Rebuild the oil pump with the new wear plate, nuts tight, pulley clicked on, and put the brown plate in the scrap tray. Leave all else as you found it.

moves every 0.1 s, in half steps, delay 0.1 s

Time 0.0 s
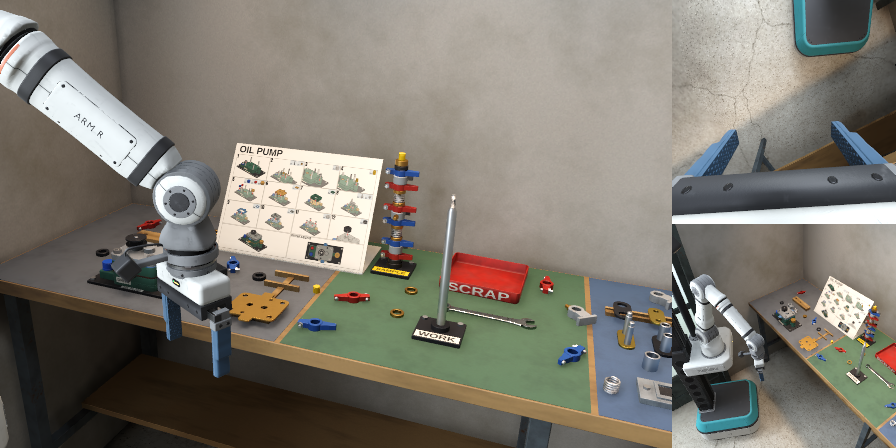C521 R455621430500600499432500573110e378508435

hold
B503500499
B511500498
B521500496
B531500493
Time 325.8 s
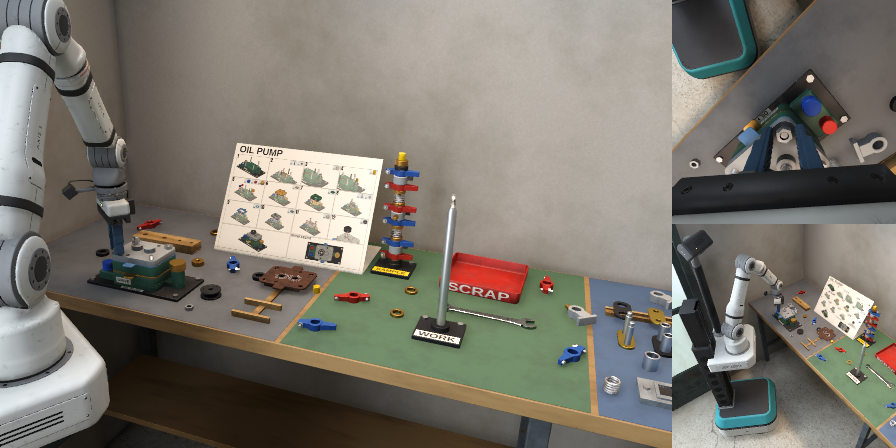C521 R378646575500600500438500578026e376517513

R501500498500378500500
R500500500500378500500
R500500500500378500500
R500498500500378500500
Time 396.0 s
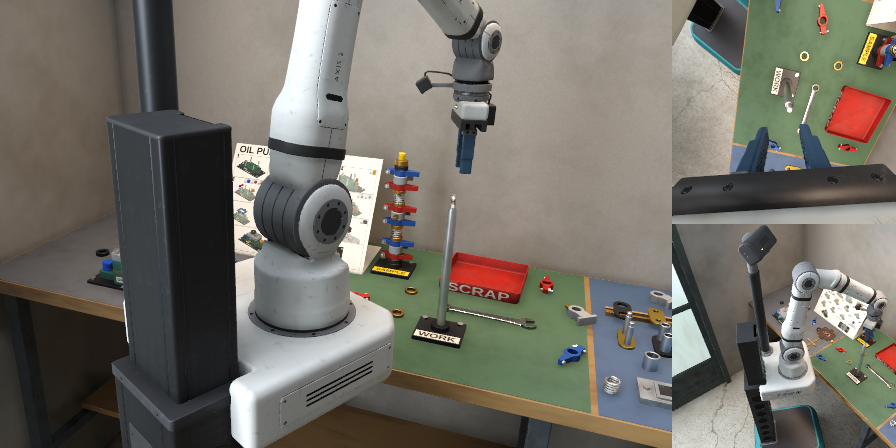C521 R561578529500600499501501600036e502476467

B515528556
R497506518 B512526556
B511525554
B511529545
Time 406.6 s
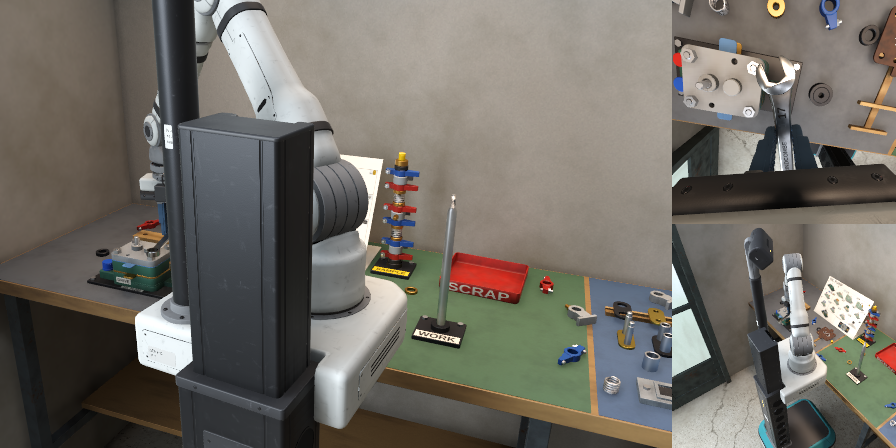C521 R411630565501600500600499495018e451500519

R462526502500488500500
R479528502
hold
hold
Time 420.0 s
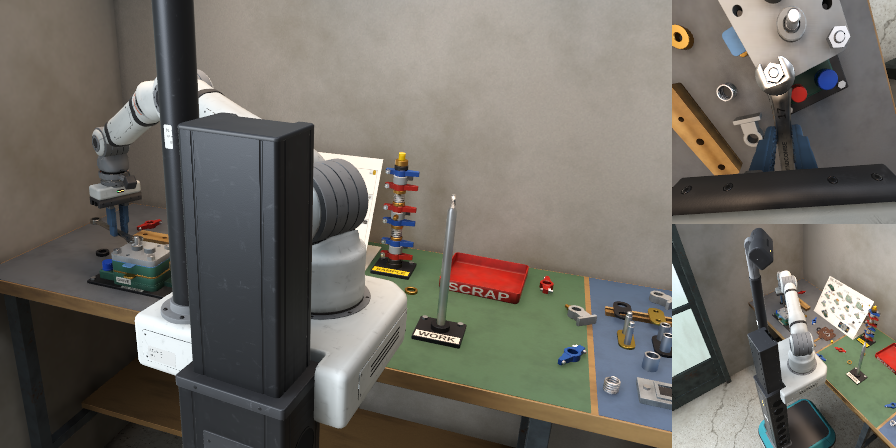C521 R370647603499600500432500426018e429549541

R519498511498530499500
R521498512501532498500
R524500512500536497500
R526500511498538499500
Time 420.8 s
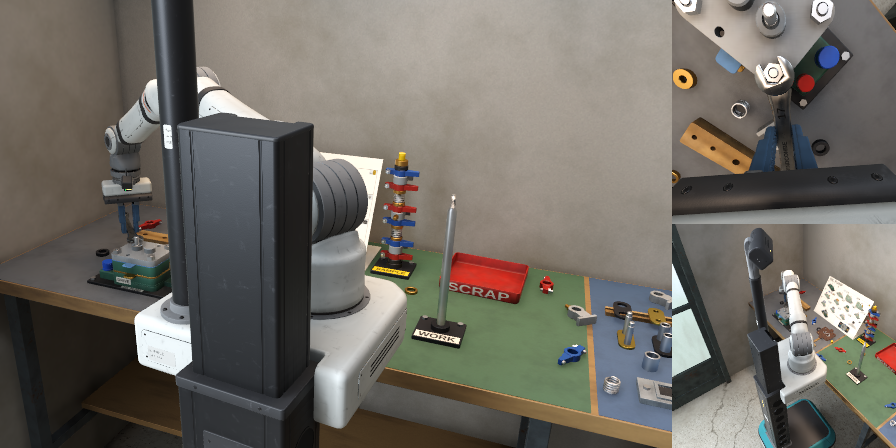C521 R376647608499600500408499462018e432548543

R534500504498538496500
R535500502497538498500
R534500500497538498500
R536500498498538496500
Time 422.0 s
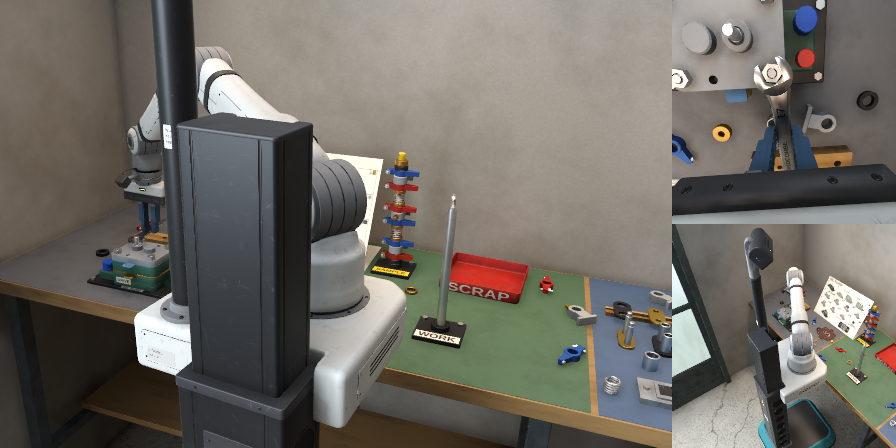C521 R388646609498600502406497534018e439538544

hold
hold
R514500490496502495500
R510500490496498495500
R506500492496494495500
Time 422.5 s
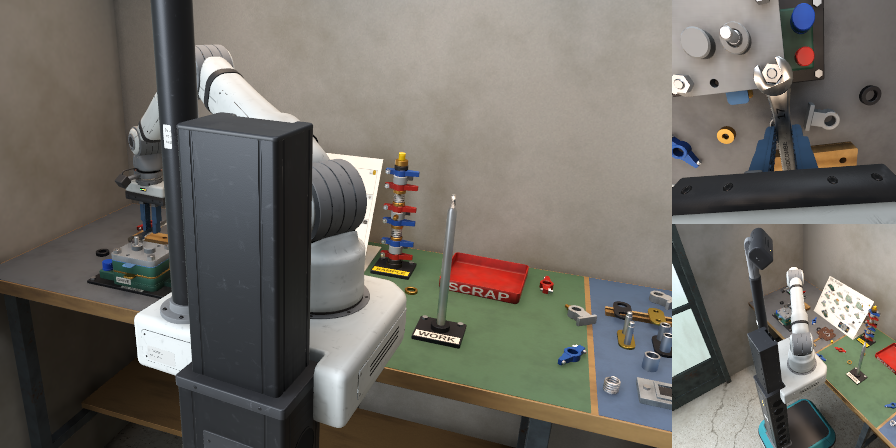C521 R389646609498600502407497536018e439538544

R500500493496490495500
R496500495497488498500
R491500499497488498500
R493498510
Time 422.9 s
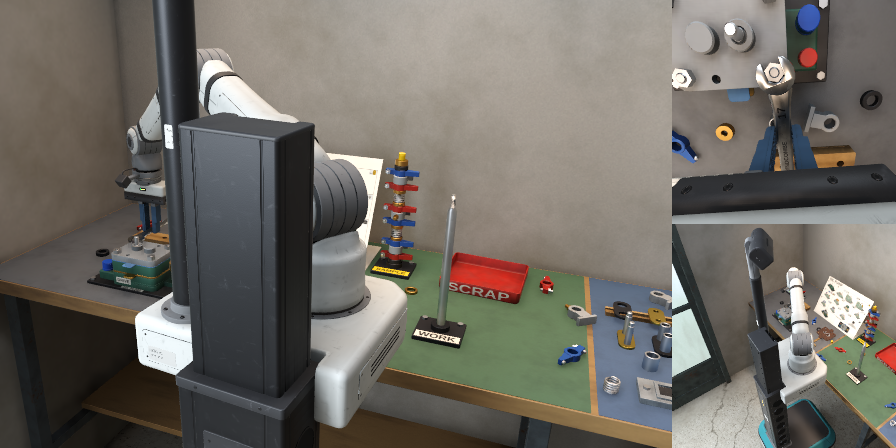C521 R389646609499600501405499531018e438539544

R497496522
R499490529
R501484523
R502468511
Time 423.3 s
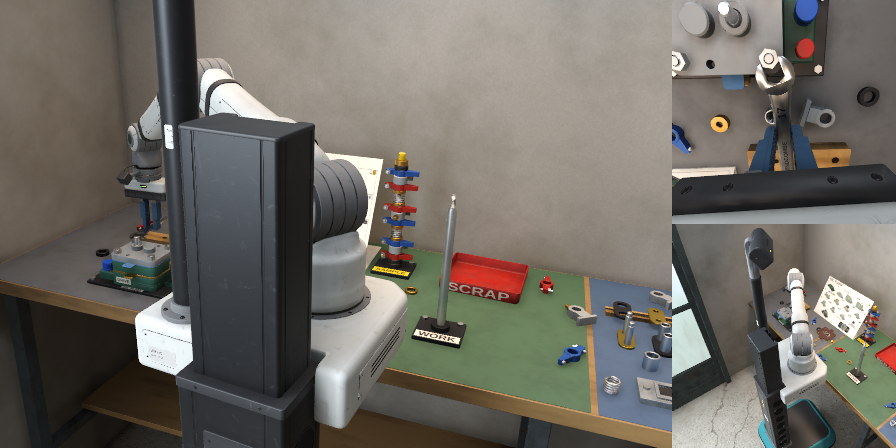C521 R388646613500600499404500528018e438544546

R509460501
R527470492500502500500
R548490487
R570502480500504500500
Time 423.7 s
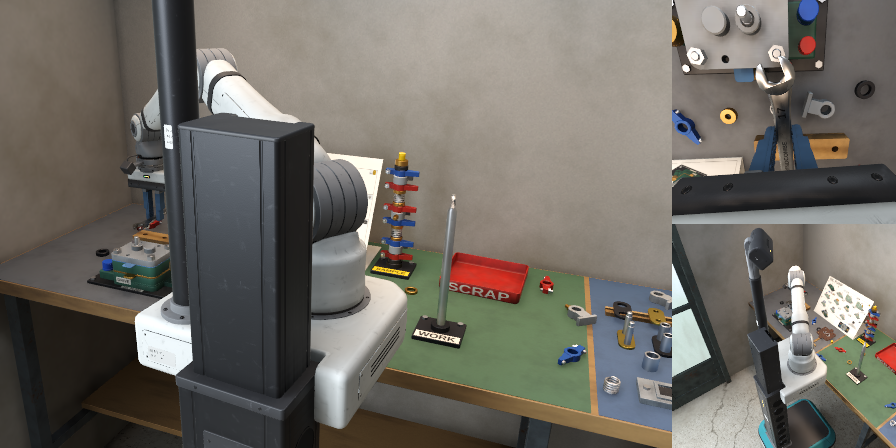C521 R392640613500600500404500529018e440540546

R583506475500506500500
R579506477
R561508482500504500500
R537520489
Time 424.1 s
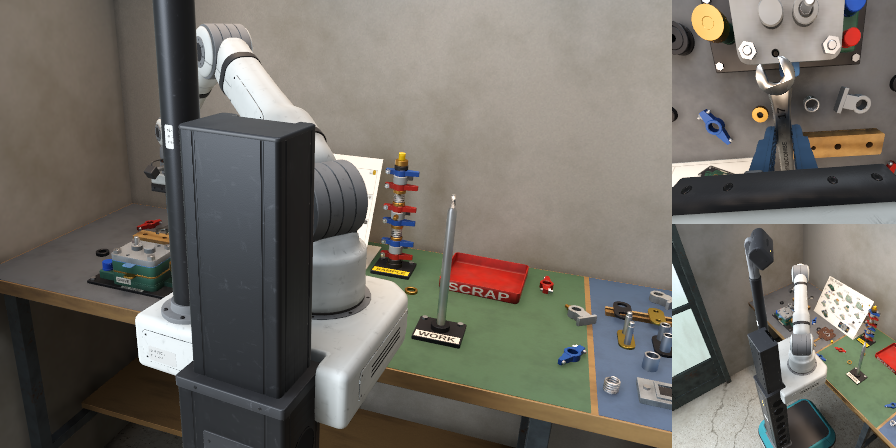C521 R407641609499600500405499532018e447528545

R517530493
R505528489
R500516483
R499504477
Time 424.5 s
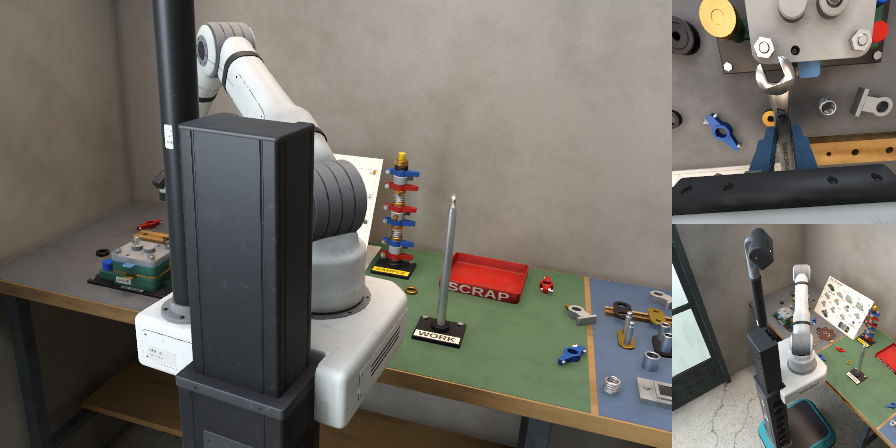C521 R411646606500600500406500533018e449527545

R497498476
R497498473
R497498476
hold
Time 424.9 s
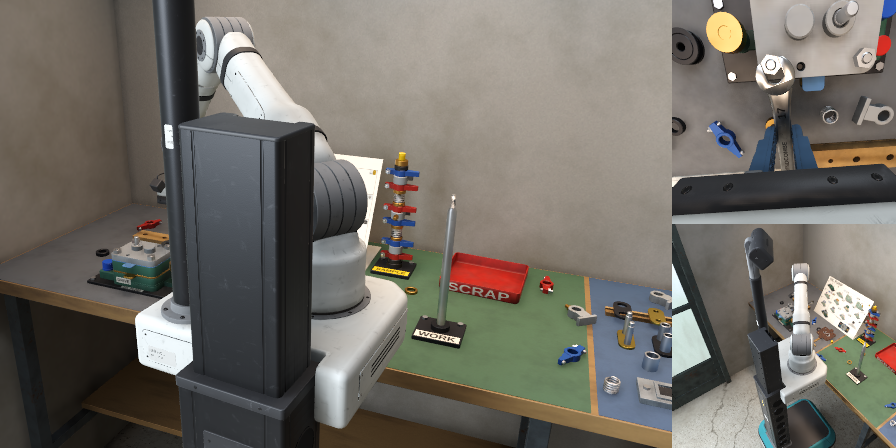C521 R410647602500600500406499533018e448525543

R499498494
hold
hold
R507498493498512499500
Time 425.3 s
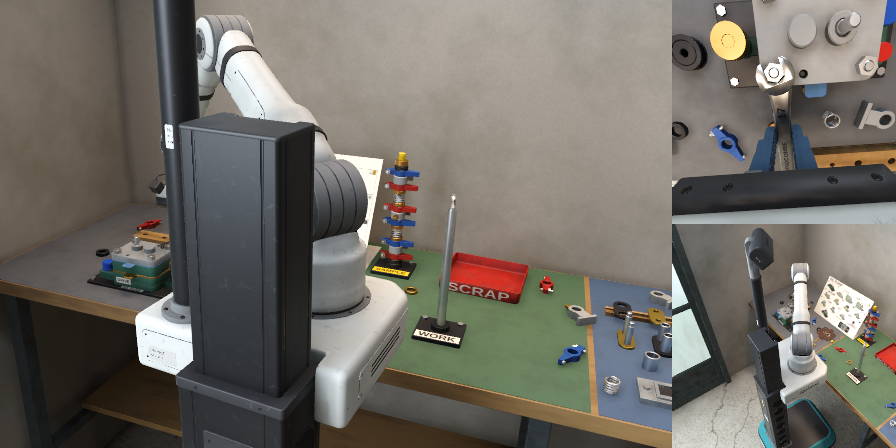C521 R410647601500600500406499533018e448524542

R514498490498522499500
R519498487498530499500
R520498485498534499500
R521498483498536499500
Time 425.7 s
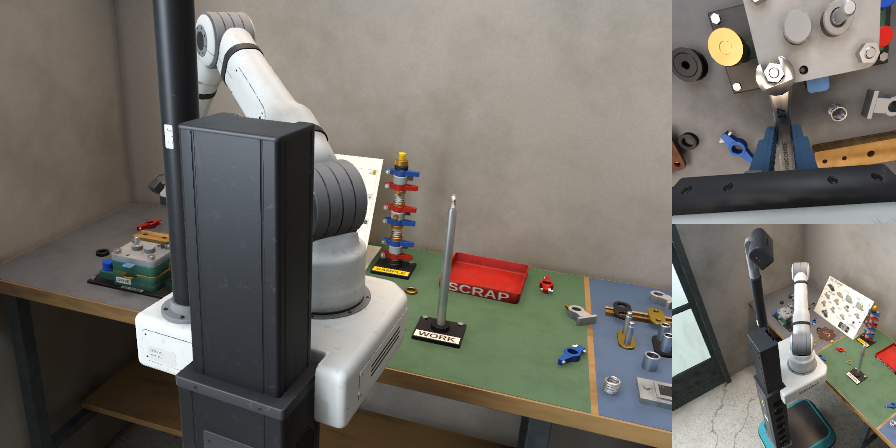C521 R413647600500600501412499547018e449523542

R521498480498536499500
R519498479498536499500
R520498478497536500500
R519498477497536500500
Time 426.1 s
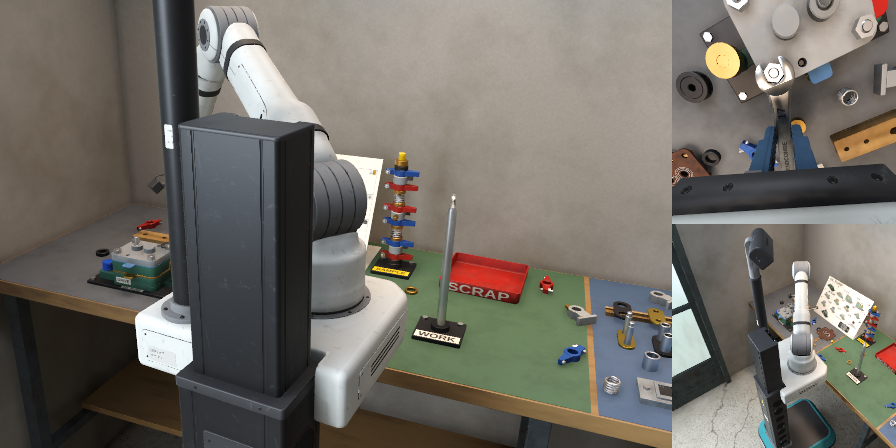C521 R417647597500600501426499567018e451520541

R518498474496538499500
R517498473496538499500
R516498470496538499500
R515498469496538499500
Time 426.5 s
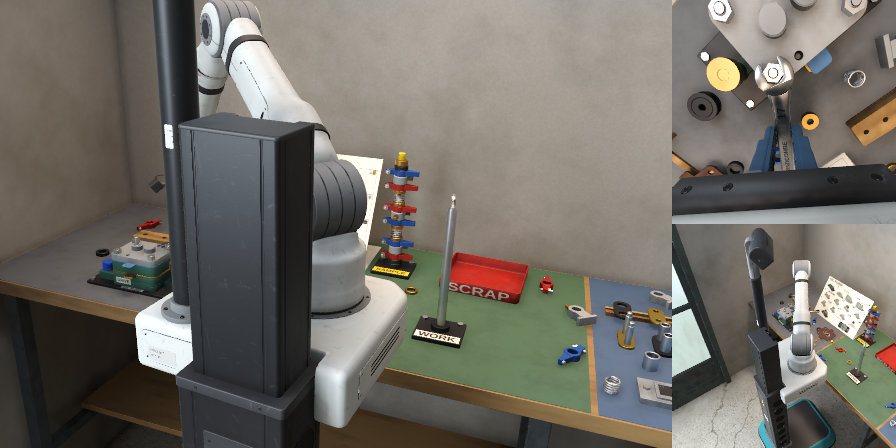C521 R419647594500600502445498583018e452518540

R513500468496538499500
R511500466496538499500
R510500465496538499500
R506500463496538499500
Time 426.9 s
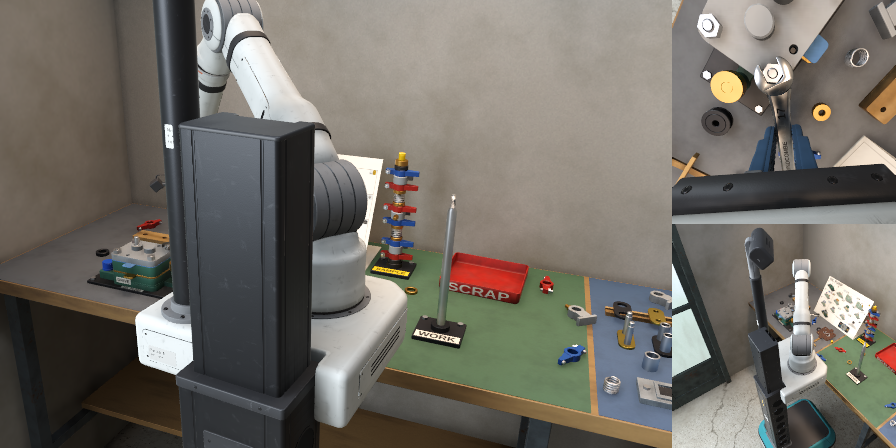C521 R422647591500600502467498594018e453515539

R505500462496538499500
R503500461496538499500
R501500460494536501500
R500500466494526501500
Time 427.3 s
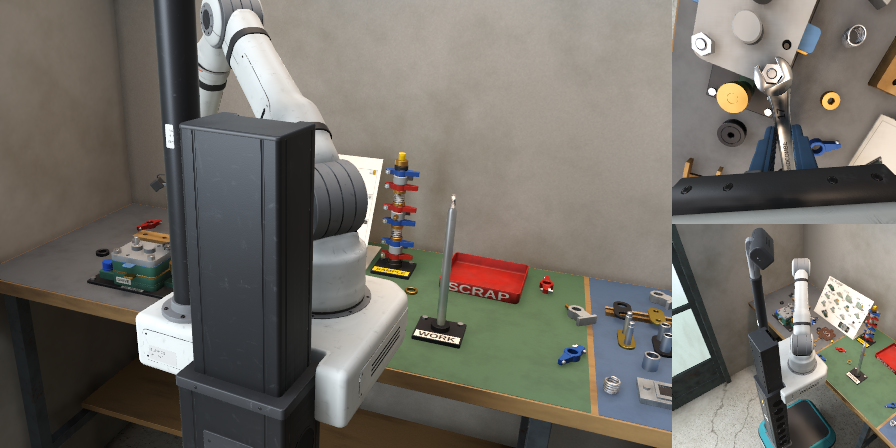C521 R423647587500600502491498600018e453513537

hold
hold
hold
R498500486493498500500
R496500492493492500500
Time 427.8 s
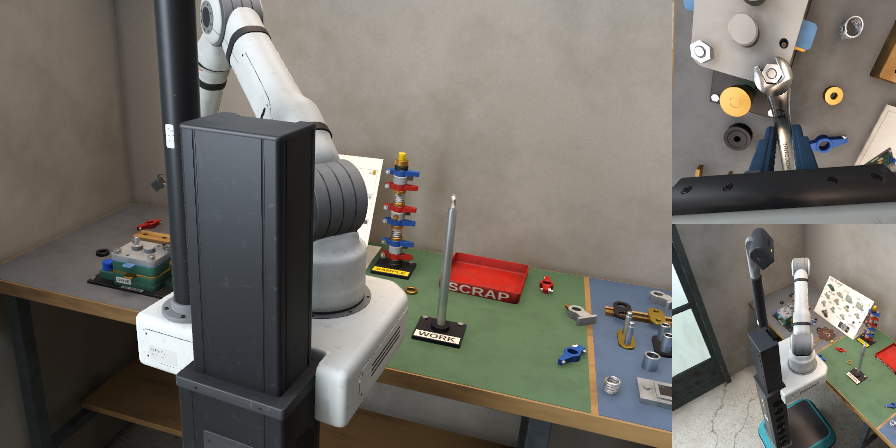C521 R423647586500600503497497600018e453512536

R494500501496486499500
R497500508497484500500
R508498513
R520496514
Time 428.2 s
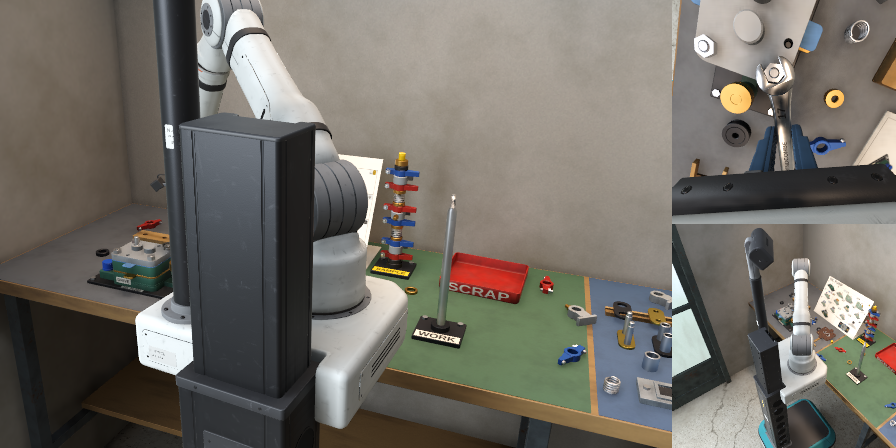C521 R423647586500600500490500599018e453514537

R525488513
R522480510500500500500
R514466505500498500500
R513454499501496498500
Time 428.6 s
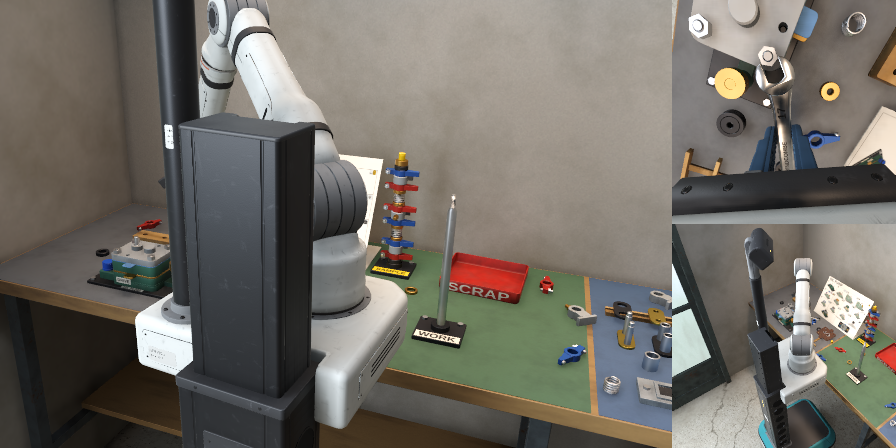C521 R427645589500600500488500599018e456513538

R528454495501488498500
R547462492500480500500
R570464488500470500500
R587458483500462500500
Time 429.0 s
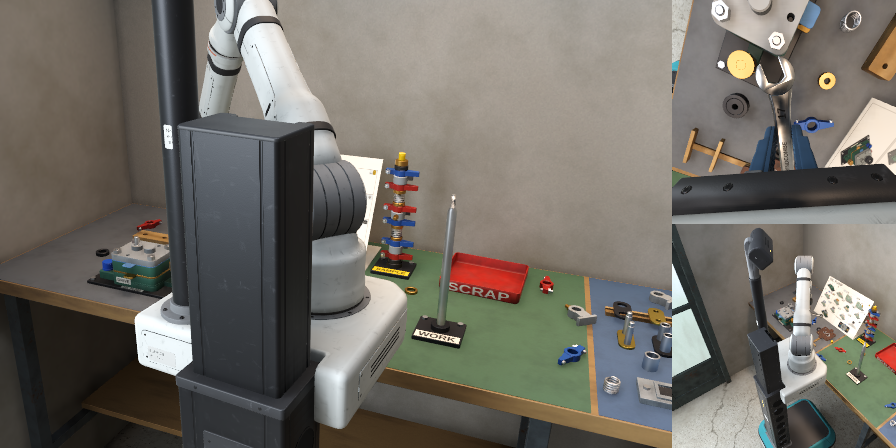C521 R432636588500600500480500598018e461506534

R599452481500456500500
R603452482498454499500
R603452482500454497500
R601452481501454498500
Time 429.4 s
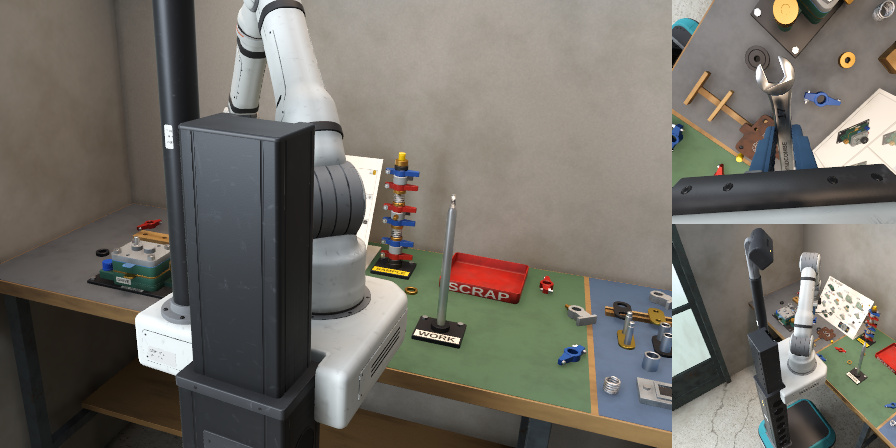C521 R452627585499600500452500588018e473496528

R601452481500454500500
R603452482498454499500
R602452483500454497500
R603452482501454498500
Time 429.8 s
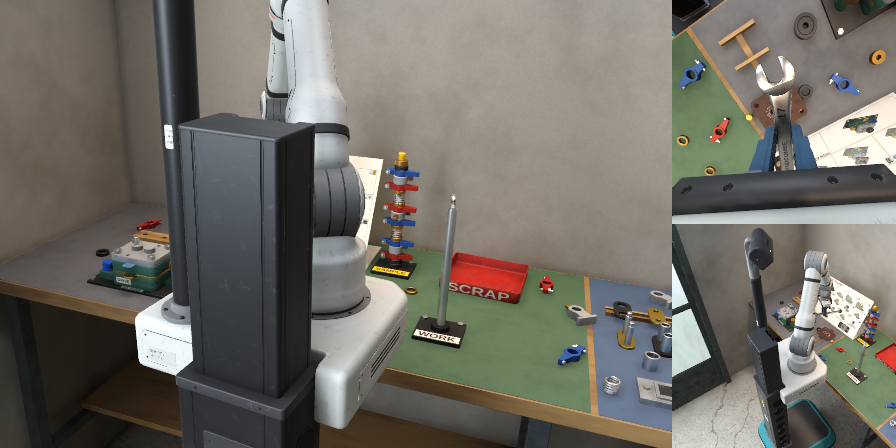C521 R473617581499600500426499567018e486488520

R603452482501454498500
R603452482500454500500
R602450483500454497500
R601450481500454497500
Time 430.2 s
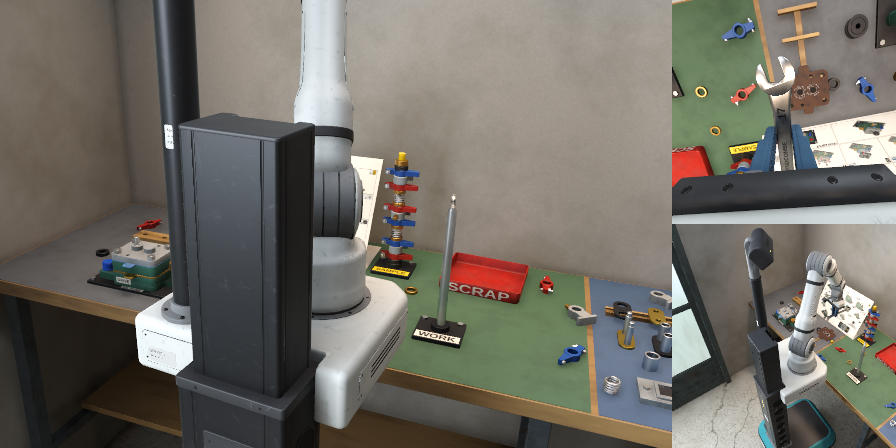C521 R494608577499600500408499539018e495483510

R601452481501454498500
R602452483500456500500
R604452485498454499500
R603452482500454497500
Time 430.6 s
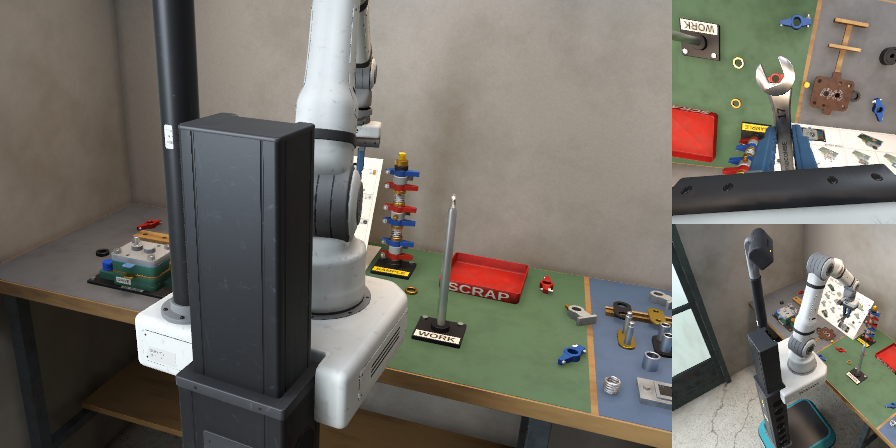C521 R515598573499600500400499508018e502480501

R603456479501454498500
R605460476501452498500
R607466472501452498500
R607470470500450497500
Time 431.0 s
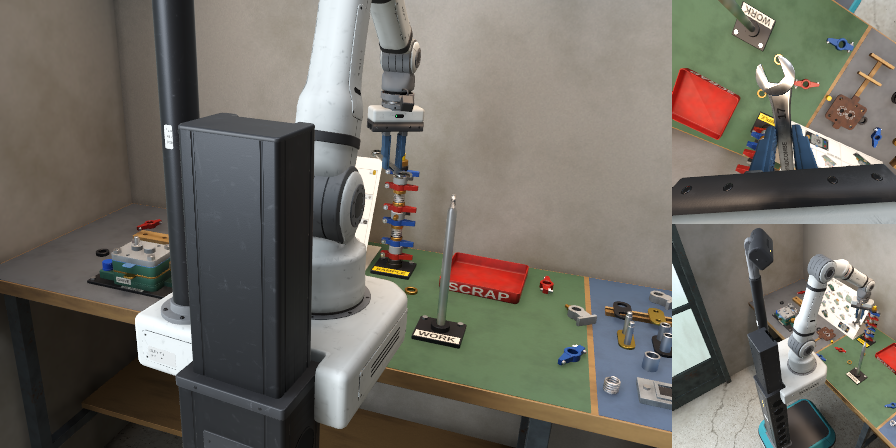C521 R536589568499600500403499475018e506479496

R606476464500450497500
R607482462500450500500
R606490460500450500500
R606494457500450497500
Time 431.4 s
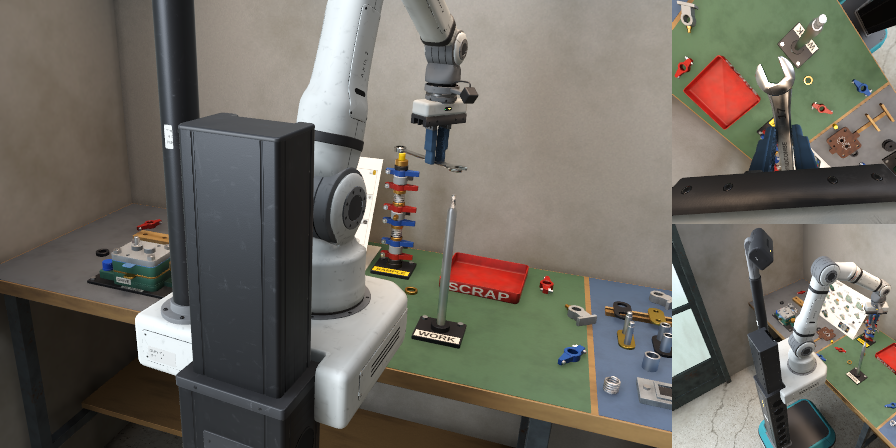C521 R558584561499600500418499443018e512479494

R604506453500452497500
R599520452501452498500
R593542458501456498500
R581564464498462499500
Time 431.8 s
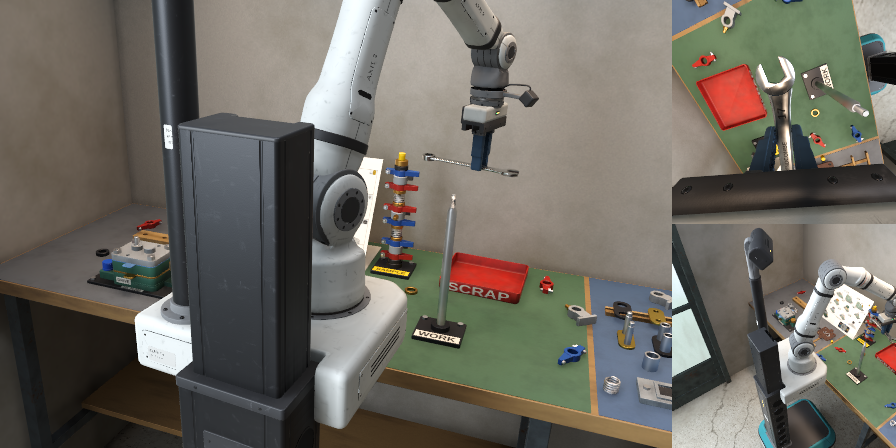C521 R579585551500600500443500418018e520481494

R560586474498472499500
R541602483500480497500
R521610490501490498500
R508612496500496500500
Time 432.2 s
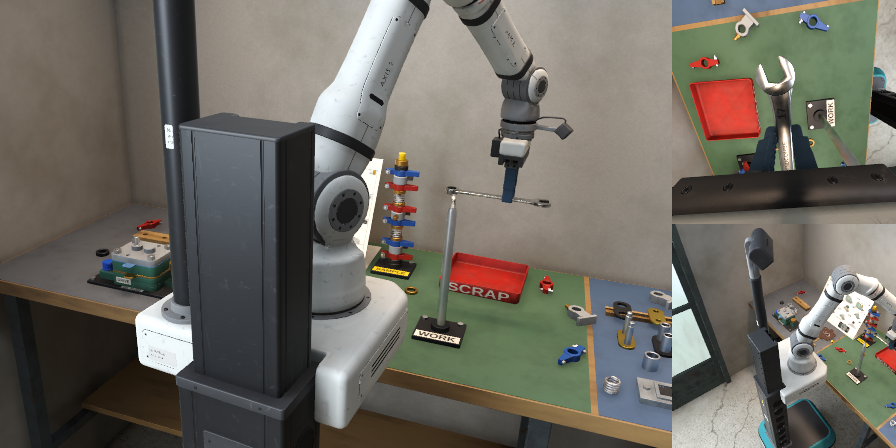C521 R592602545500600500462500408018e533486499

R502614501
R502614501
R500612500
R500612500
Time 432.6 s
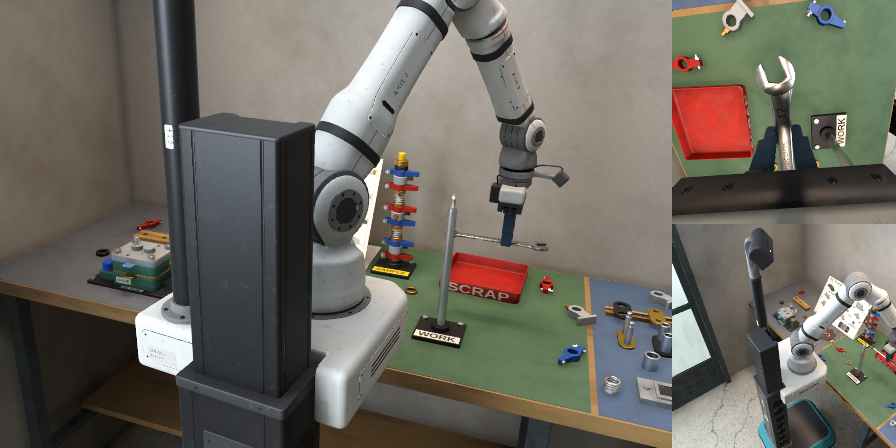C521 R593625545500600500464499407018e544495508

R500612500
R500610500
R502604501
R500592500
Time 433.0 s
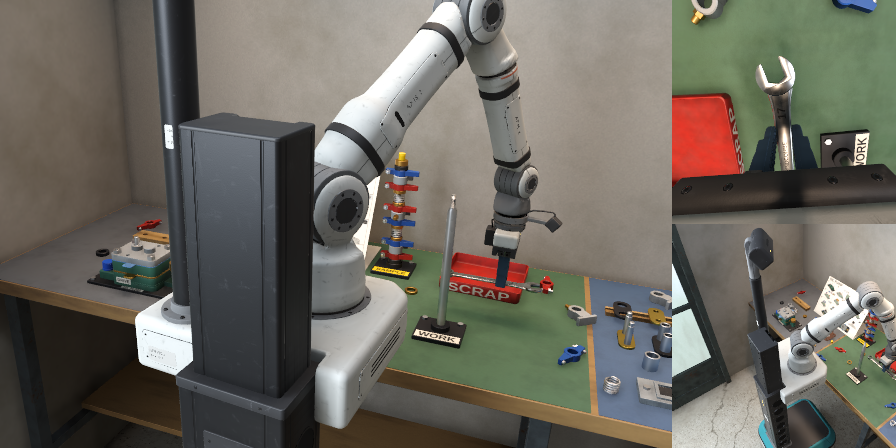C521 R593649544500600500464500407018e556509516

R500570500
R500548500
R500534500
R498526499
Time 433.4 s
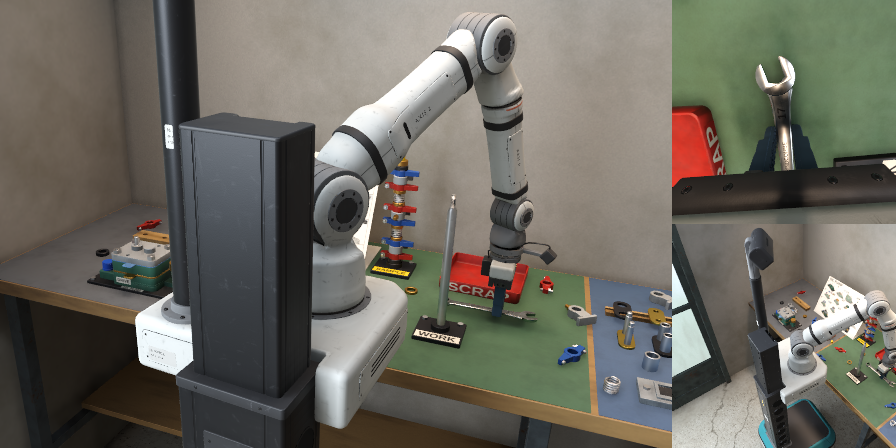C521 R593664545500600500464500407018e563520522

R498514499
hold
hold
R500504500498500499540
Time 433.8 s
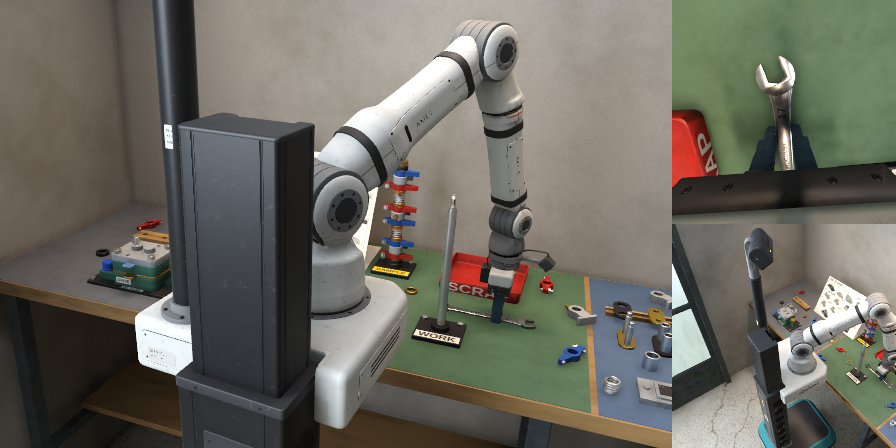C521 R593668545500600500464500407018e564522523

R500504500500500500540
R500504500500500500540
R498504496500500500540
hold
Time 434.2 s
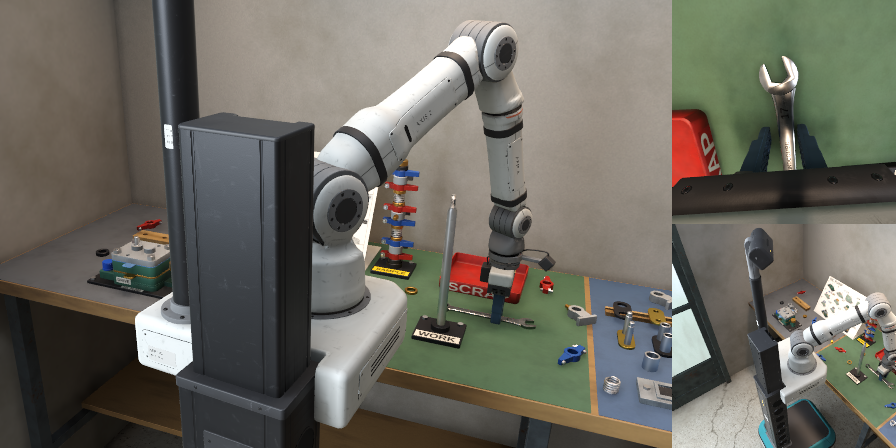C521 R593668545500600500464500407035e564523523

R497504493
hold
hold
R497494493
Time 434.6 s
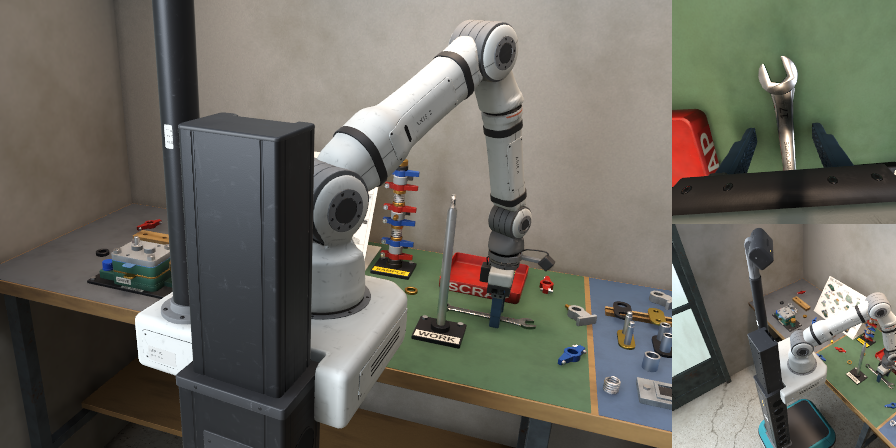C521 R593668545500600500464500407066e564522523

R499474494
R501444498
R500420500
R497404500
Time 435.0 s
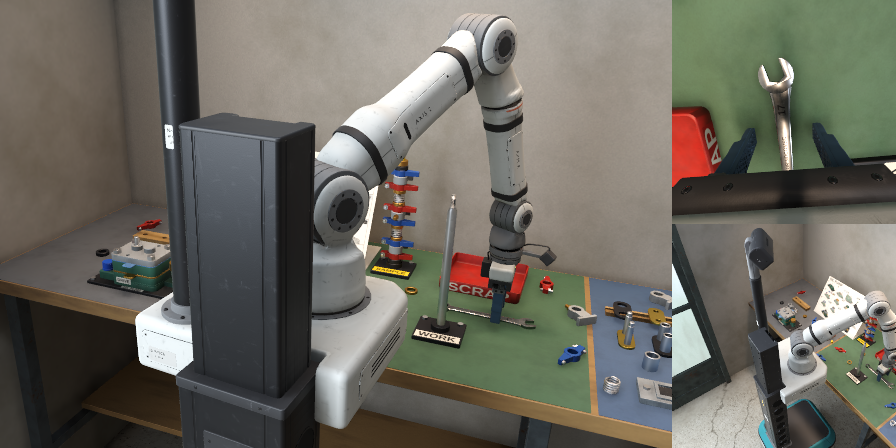C521 R593662544500600500464500407066e562518521

R497392500
R498386499499500502500
R500386500
R500388500
